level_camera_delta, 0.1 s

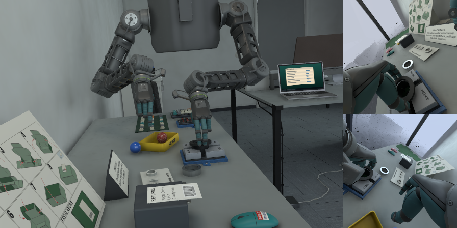R -98 261 1131, 0 100 0, 6 0 -100, 34, tips 15 13 124, 15 81 126, 6 44 74, -10 40 66. L 74 327 1076, 1 99 -11, -7 11 99, 69, tips 15 -6 124, 24 -89 125, 6 -90 125, -10 -43 56. Base. Camera 391, -2 21 98, 100 8 0

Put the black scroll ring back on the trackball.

R500500500500500500499t500499500i500500500m500500500r500500500 L500504499511500501486t501487500i499506500m500505499r500500500 B500500500
